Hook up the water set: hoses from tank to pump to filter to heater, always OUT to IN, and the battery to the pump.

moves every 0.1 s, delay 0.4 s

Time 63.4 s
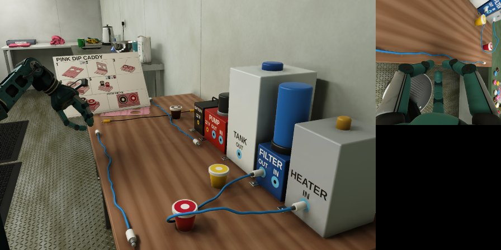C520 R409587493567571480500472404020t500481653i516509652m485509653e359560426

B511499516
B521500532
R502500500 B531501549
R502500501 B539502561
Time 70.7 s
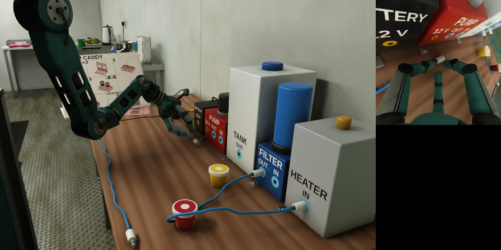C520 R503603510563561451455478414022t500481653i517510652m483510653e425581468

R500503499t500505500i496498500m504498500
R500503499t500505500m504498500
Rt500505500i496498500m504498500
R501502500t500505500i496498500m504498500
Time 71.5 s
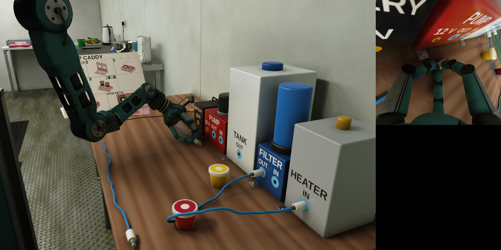C520 R506608507563561452455478413011t500486653i513507652m488507652e425581466

R500498499t500507497i495497496m506496497
R500495499t500508496i493496495m508495496
R500490500t500506497i495497497m507496497
R500486501t500504498i498499499m505497497
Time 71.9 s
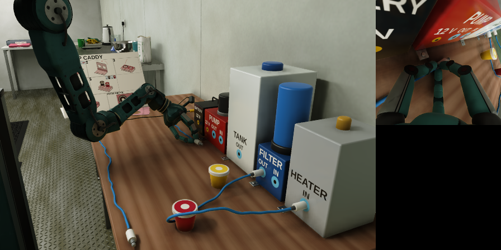C520 R506608507563560452455478413008t500488653i510506653m489506652e425581466

R500484501
R500486500
R500491500
hold
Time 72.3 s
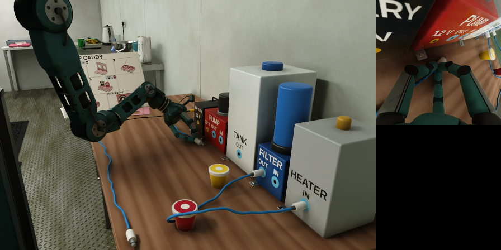C520 R506606507563561452455478413003t500490652i506503650m490506652e425581467

hold
hold
R498498496499494500500
R496495492498487500500
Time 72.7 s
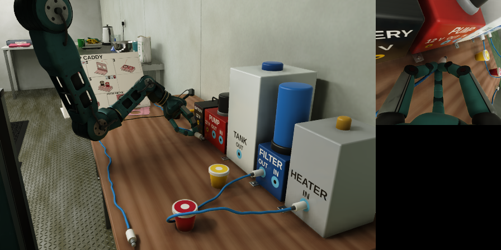C520 R506601507563561452455478413003t500490652i506503650m489506652e425581467

R495492488498483500500
R496492486498482500500
R497493484498482500500
R498494483498482499500
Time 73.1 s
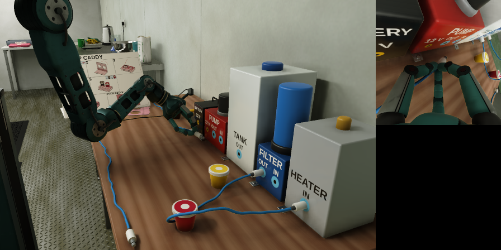C520 R505600506567560457463477410003t500490652i506503650m489506652e423582464

R499495482498482499500
R500496480497482499500
R502497479497481499500
R503498479498481499500
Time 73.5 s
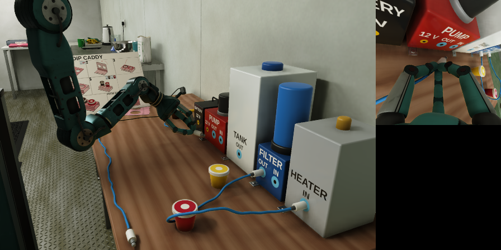C520 R504597500577559475488475404003t500490652i506503650m489506652e416584452

R505498479498482498500
R506499479497482498500
R507501479497481499500
R509502481498481499500
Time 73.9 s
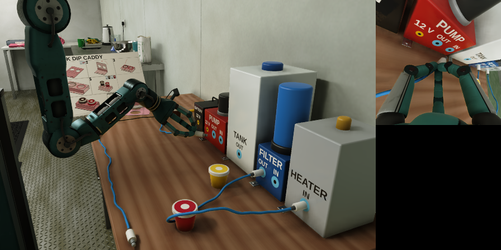C520 R505595491582557495515471405003t500490652i506503650m489506652e409584446

R510504483498482499500
R511505486498482499500
R511506490498483499500
R511507495498485499500
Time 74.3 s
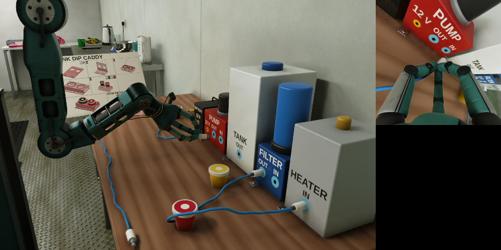C520 R508595483581556516539468414003t500490652i506503650m489506652e408584447

R509507500498488500500
R506506503498491500500
R503504503
R501501501499499500500
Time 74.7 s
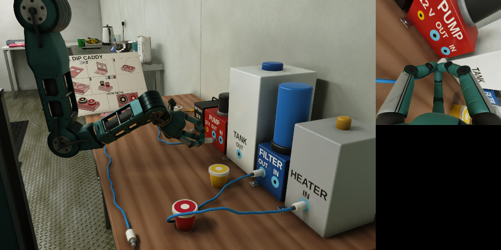C520 R512598479576555535559465427003t500489652i506503650m489506652e417584447

hold
R500500500500500500500
R500500500
hold
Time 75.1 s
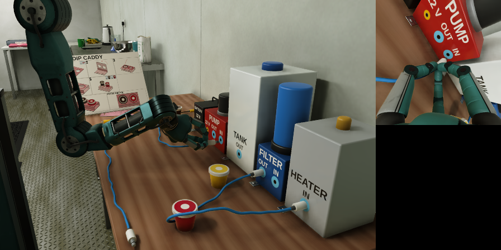C520 R514600480573555540565464433003t500489652i506503650m489506652e421584447

R501499503
R502499505
R503499505
R504499503
R505500501501499500500
R506500500502497500500
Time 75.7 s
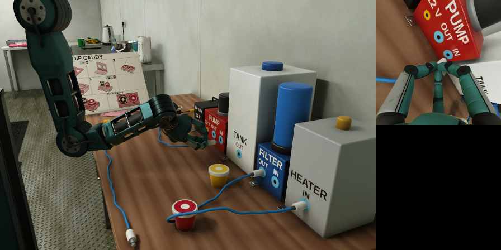C520 R514600481573556540565464433003t500489652i506503650m489506652e421584447

R506501499504494500500
R507501498505493500500
R508500499504495500500
R510500502t500506498i499499500m506496497
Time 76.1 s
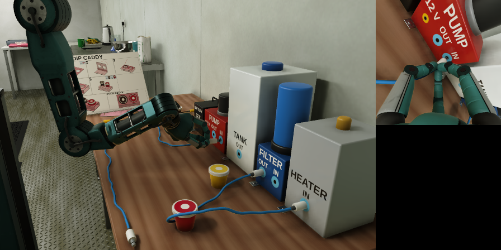C520 R516600482572555541565464433003t500489652i506503650m489506652e424583447

R512498505i498499500m507496497
R512498506
R514496507i498499499
R515497508t500505497
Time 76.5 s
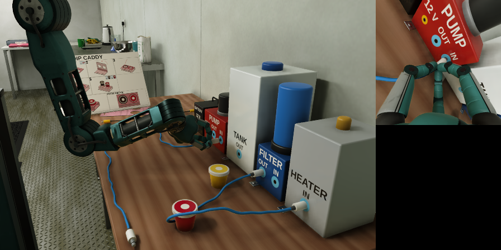C520 R518599481569553550570468437003t500489652i505503649m489506652e428582446

R514499507
R509503505500500499500
R494506499
R485508495
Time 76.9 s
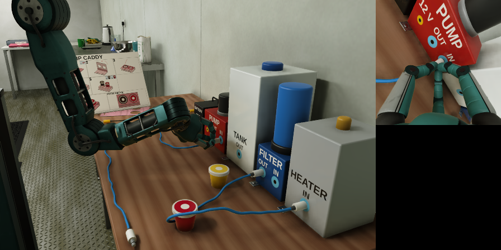C520 R520598482568553550571469437003t500488653i505503650m489506652e432582446

R486508496
hold
hold
hold
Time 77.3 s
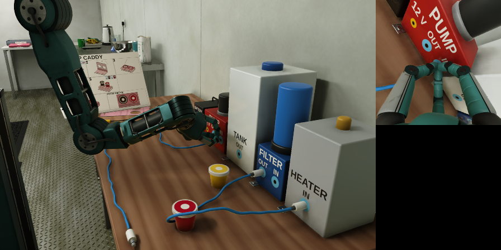C520 R522598483569551550570467437000t500491652i506503650m493504650e431582446

R499502501
R500501500t500501499i499500499m499500500
R499502500t500495500i505503501m495503502
R499504500t500491501i508505502m491505503
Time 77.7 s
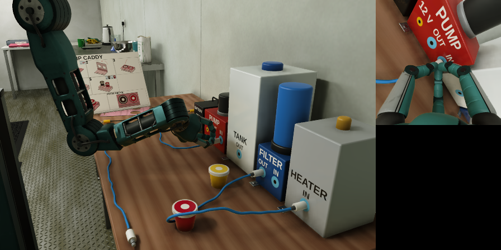C520 R520598482570551550570467437000t500491652i507504650m494503650e429582446

R497505500m491505503
R497506500m489506504
Rm490505503
Ri501501500m497502501
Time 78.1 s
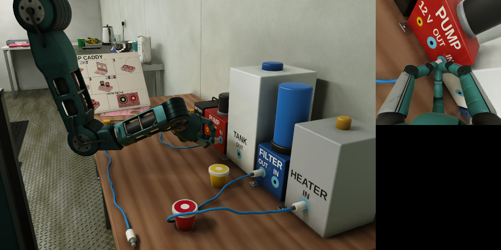C520 R520598482569552550570467437003t500489651i509505651m493504650e429582446

R499500500t500503500i498499500m503498500
Rt500505500i496498500m506497499
Rt500505500m506497499
Rt500505500i495497500m505497500
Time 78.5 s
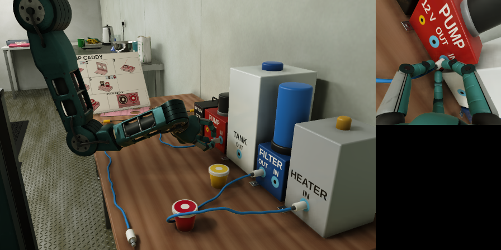C520 R519600482569552550570468437020t500482653i515509652m483510653e429582446

Rt500501500i495497500m504497500
Rm502499500
Ri495497500m500500499
Rt500500499i495497500
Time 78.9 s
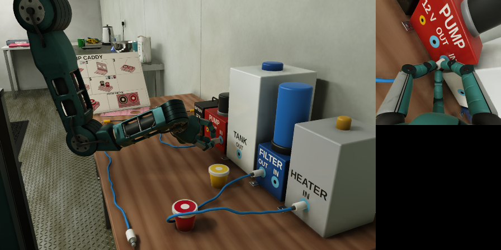C520 R519600482569552550570468437011t500486653i512507653m488507652e428582446

Ri495497499
Rt500504498i497498497m504498498
Rt500507497i494496495m508495496
hold
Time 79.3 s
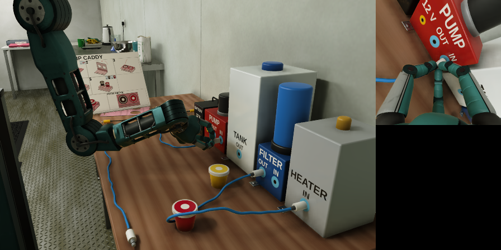C520 R519600482569552550570468437006t500486653i507504653m489507653e428582446

hold
hold
hold
hold
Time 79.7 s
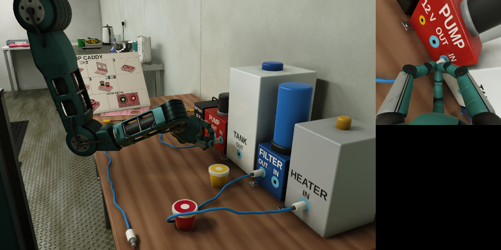C520 R519600482569552550570468437002t500489652i504503652m489506652e428582446

R501501501
R503500502
R505499503
R509498504
R513497506
R515496508
R516496508
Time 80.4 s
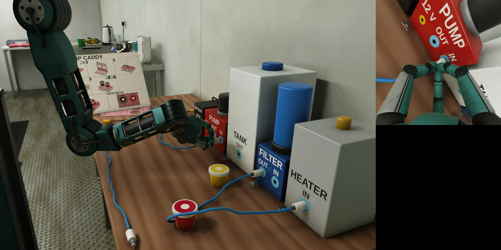C520 R519600482569553550570468437002t500489651i504502651m490506652e429582446

R515498507m509495496
R509501504
R494505499
R486507496
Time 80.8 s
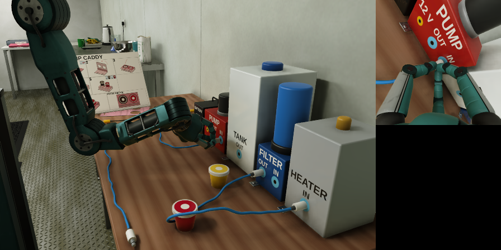C520 R521598483568553550571468437003t500487652i502501650m488507653e433581447

R486507496
hold
hold
hold
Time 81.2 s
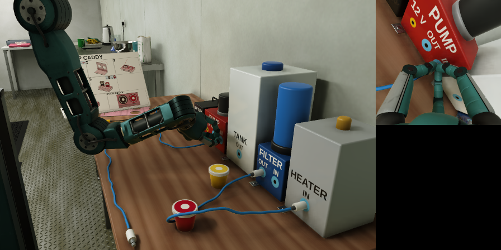C520 R523598483570552550570467437002t500488652i502501650m488507653e431582447

hold
R499502501499501500500t500502499i501501500m505497497
R497502501497505500500t500497500i509505502m499501499
R496502502494509500500t500493500i513508502m495503499
